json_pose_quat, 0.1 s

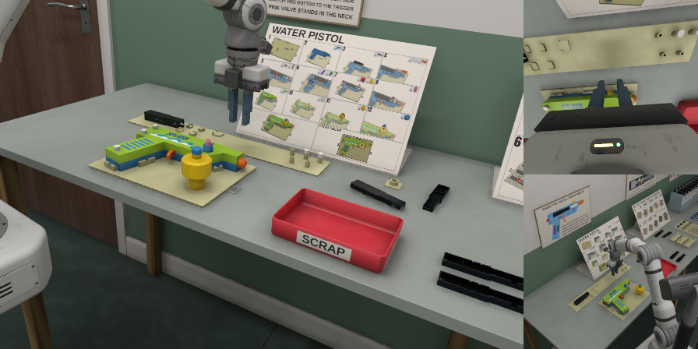R 603 -145 84, 0 0 -100, 13 -99 0, 22. Base. Camera -129 -692 397, 75 49 -44, 57 -82 8
{"arm": {"position": [0.603, -0.145, 0.084], "rotation": [0.001, 0.998, 0.063, 0.001], "gripper": 0.022}, "base": [0.000, 0.000, 0.000]}

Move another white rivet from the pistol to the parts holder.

{"arm": {"position": [0.578, -0.098, 0.086], "rotation": [-0.002, 0.998, 0.063, 0.000]}}
